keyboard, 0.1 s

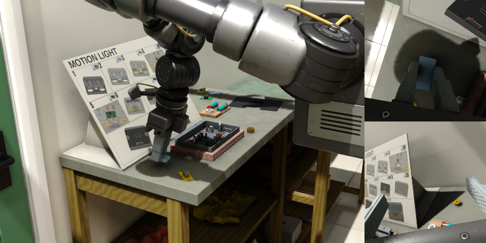R 161 302 1386, -99 10 1, 2 19 98, 110. L -67 448 981, -24 96 11, 41 0 91, 21. Base. Camera 486, -1 35 94, 100 3 0

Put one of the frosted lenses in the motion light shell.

L> d5 r8 w3 e4 x4
